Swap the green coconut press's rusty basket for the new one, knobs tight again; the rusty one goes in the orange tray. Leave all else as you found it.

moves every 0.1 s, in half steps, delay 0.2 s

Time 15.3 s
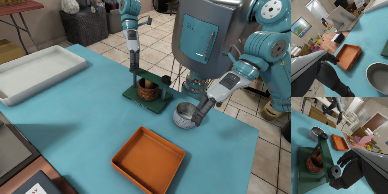C544 R498588399500600499510499401049t514514625i521578626m504578625e472514487 L557585332500600500580500560096t515512623i521394624m504394625e633582348

Rt501500500
R500500502
hold
R500502500502502500500t500505500i500495500m500495500
R500502500502508500500
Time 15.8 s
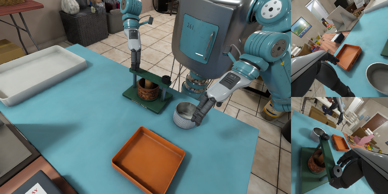C544 R498588399500600500510500400049t515515625i521578626m504578625e472514487 L557585331500600500580500560096t515512623i521394624m504394625e633582348

R500502500500510500500t500505500i500495500m500495500
Rt500505500i500494500m500495500
R500500500500502500500t500504500i500494500m500495500
Rt500505500i500494500m500495500
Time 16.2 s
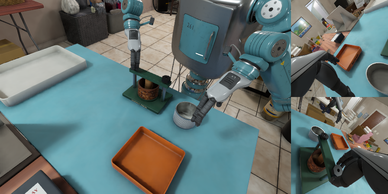C544 R498588399500600500505500400037t515520625i521572626m504573625e472514487 L557585331500600500580500560096t515512623i521394624m504394625e633582348

Rt500505500i500499500m500494500
Rt500504499i500497499m500499499
Rt501511497i500492498m500497498
Rt502518495i500487496m500495497
Rt502520495i500486496m501493498
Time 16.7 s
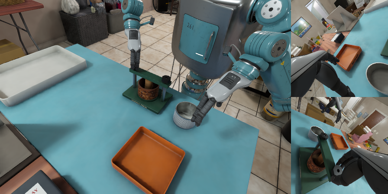C544 R498588399500600500505500400032t515523625i521570626m504570626e472514487 L557585331500600500580500560096t515512623i521394624m504394625e633582348

Ri499485496
R502500502500488500500t502519495e506482493
R502500502500466500500
R500500500500448500500m500493498e495518503
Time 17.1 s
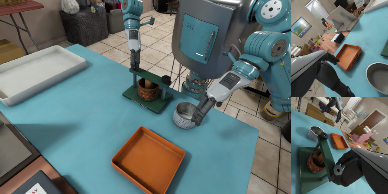C544 R498588399500600500506500400030t515525624i521569625m504569625e472513486 L557585331500600500580500560096t515512623i521394624m504394625e633582348

R500500500500436500500e486568509
R500500502500428500500e487590505
R500500502500422500500
R500500502500418500500
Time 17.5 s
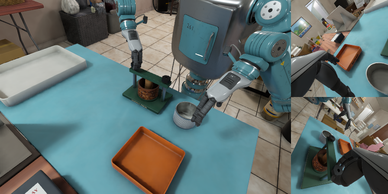C544 R498588400500600501542501409029t514525624i521569625m504569625e470523487 L557585331500600500580500560096t515512623i521394624m504394625e633582348

R500500502500416500500
R500500502498414500500
R500498502498428500500
R500494502500462500500
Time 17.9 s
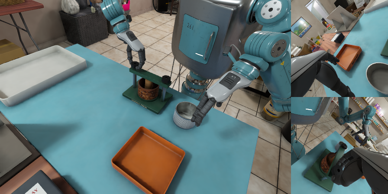C544 R498588400500600500585500448029t514525624i521569625m504569625e472533478 L557585331500600500580500560096t515512623i521394624m504394625e633582348

R500494502502488502500
hold
hold
R500484500t504519495i500486496e498484502 L491484514500514500500t500498501i500502501m500502500e500484482
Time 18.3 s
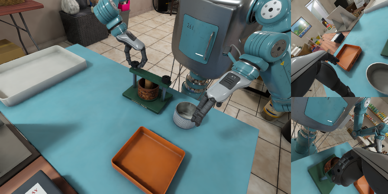C544 R498587400500600500596500471029t514524624i521569625m504569625e473533474 L557585331500600500580500560096t515512623i521394624m504394625e633582348

R498468502500504500500e497476505 L481470533500532500500t500493501i500507501m500508500e501464464
R488450508500520500500e490470529 L466470558500560500500t500489501i500511501m500512500e499450455
R479446514500542500500e485466554 L453480582500582500500t500488500i500513500m500512500e479466465
R465462523500572500500e483466584 L443488597500594500500t500488500i500511500m500512500e449488479
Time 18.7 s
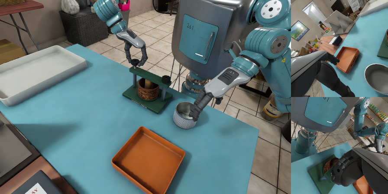C544 R497584400500600500595500470029t515524624i522569625m504568625e473531474 L555582334500600500586500551096t515509624i521397625m504396625e633579345

R453486531500594500500e485470605 L440494602502600500500t500488500i500511500m500512500e426502491
R446498536500604500500e492468609 L438498602502602500500t500493500i500505500m500508500e409506496
R448500536500606500500e501462594 L441500600502600500500t500488500i500507500m500503500e398506501
R450500533498600500500e507458575 L444502593502592502500t500499500i500502500m500502500e396504509
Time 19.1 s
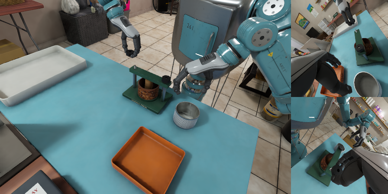C544 R489577405499600501565501424029t515524624i522569625m504568625e470522495 L543579356501600499598499481064t515493624i521414626m504414625e619575339

R453498529498596498500 L450502584502584502500t500496500i500503500m500502500e401500516
R455500530500594498500e508482542 L462510564500564500500t501482498i500512499m500509499
R455502532500596500500e504502529 L477522540500540500500t500499500i500502500m500503500
R453518529500594500500e499516514 L488522520500522500500t500491499i500507499m500505499
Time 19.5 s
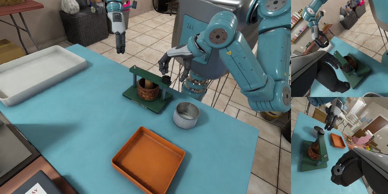C544 R479577412500600500499500400029t515524624i522568625m504568625e472515508 L532580374500600500567500426055t515487624i521418625m504417625e599575342

R456544526498590500500e495526493 L496512507t499509500i500495500m500498500
R465572521500570500500e492536480 L500504502t500506500
R477588512500542502500e492542478
R489592506500520502500e494546480
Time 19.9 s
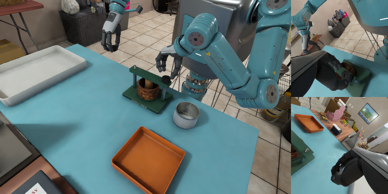C544 R470583419501600500439501421029t515524624i522569625m504568625e471520508 L530583378500600499556499417045t515482624i521423625m504421625e597576344

R497592504e496546481
R502592500
R500590498
R500582500
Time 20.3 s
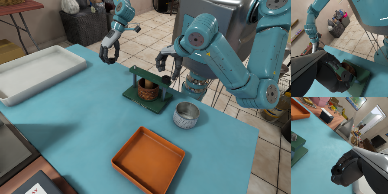C544 R468602420500600500429500430029t515524624i522569625m504568625e470530504 L530583378500600499556500417052t515486624i521420625m504420625e597576344

R500572502
R500556500e501526486
R500540500e500518488
R500522500
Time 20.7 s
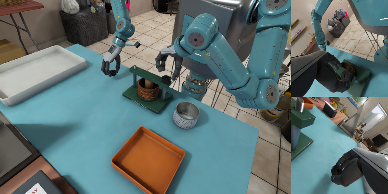C544 R468618420500600500429500429029t515524624i522568625m504568625e470539501 L530583378500600499556500417052t515486624i521420625m504420625e597576344

hold
hold
hold
Rt502515496i499489497m500496498 L498514500t500496500i500503500m500502500
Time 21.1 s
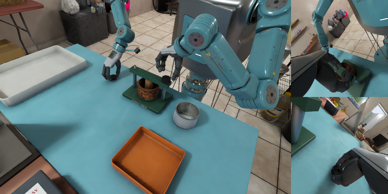C544 R468622420500600500429500429029t515524624i522568625m504568625e470540501 L530583378500600499556500417052t515486624i521420625m504420625e597576344

Rt501505499i500496499m500498499 L500528500t500494500i500505500m500504500
Rt500499500i500501500m500501500 L500534500
Rt500499500 L500528500t500496500i500505500m500504500
Rt500499500i500502500m500502500 L500516500t500497500i500504500m500504500
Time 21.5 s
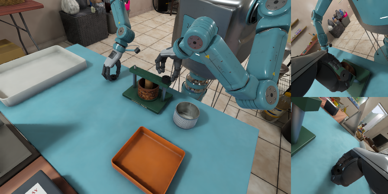C544 R468622420500600500429500429030t516524624i522569625m504568625e470540501 L530586378500600500556500417047t515484624i521422625m504421625e598577344

Rt500498500i500502500m500503500 Lt500497500i500504500m500504500
Rt500495500i500506500m500506500 Lt500497500i500504500m500504500
Rt500490500i500510500m500510500 L500500500t500497500i500504500m500504500
Rt500492500i499508500 Lt500497500i500504500m500504500
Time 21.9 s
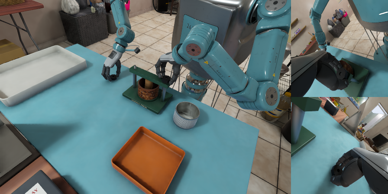C544 R468622420500600500429500429035t515521624i522571625m504571625e470540501 L530590378500600500556500417037t516479624i521428625m504427625e600579345

Rt500495500 Lt499501500i500499500m500504500
Rt500499500 Lt500501500i501500500m500499500
R500496500 Lt500490498i500506498m500502499
R500478500 Lt501480495i499513497m500505498
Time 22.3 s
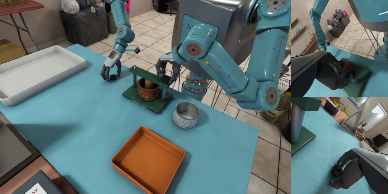C544 R468622420500600500429500429053t515513624i521580626m504580625e470540501 L530590378500600500556500417034t515478624i521429625m504430625e600579345

R500454500 L500500500502492500500
R500426498 L500500500500456500500t501482495i499512497m500506498
R500406498e499444516 L498500502500414500500t502481495i500513497
R500394500e501436516 L498500502500394500500t502480495i500514497m500507499e530528523
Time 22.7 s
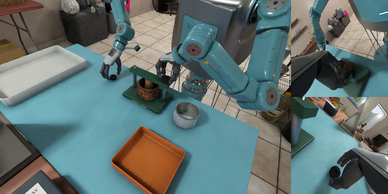C544 R468616420500600500429500429053t515513624i521580626m504581625e470536503 L530590378500600500560500420030t515476624i521431625m504430625e602580345

R500390500e503438515 L498500500500390500500t502477494i499515496m500507498
R500394500e505444517 L498500500500388500500t503475492i499517495m500508498
R500402500 L498500500500390500500
R500432500 L498500500500410502500
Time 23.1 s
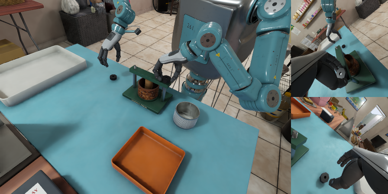C544 R468594420500600500429500429053t515513624i521580626m504581625e470523507 L530590378501600500598499482029t515475624i521431625m504431625e604586350

R500462500 L498500502500432500500e462508527
R500478500 L497498504500444500500e464458468
R500480500 L498498502500448500500e461398412
R500488500 L500500498500464500500e471406421
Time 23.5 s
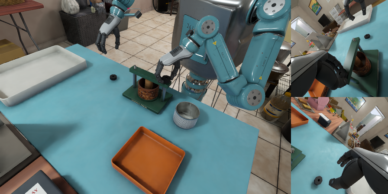C544 R468582420500600500429500429053t515513624i521580626m504581625e471519508 L530590378500600500593500537029t514475624i522431625m504431625e598589356

hold
hold
Lt506476493m501509497
hold
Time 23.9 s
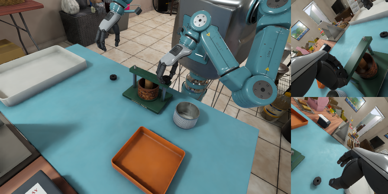C544 R468579420500600500429500429053t515513624i521580626m504581625e471517508 L530590378499600500581501559029t513475624i522431625m504431625e593574343

Lt503486497i499510498m500505499
Lt499498500i500501500m500501500
Lt499501500i500499500m500499500
Lt499501500i500499500m500498500
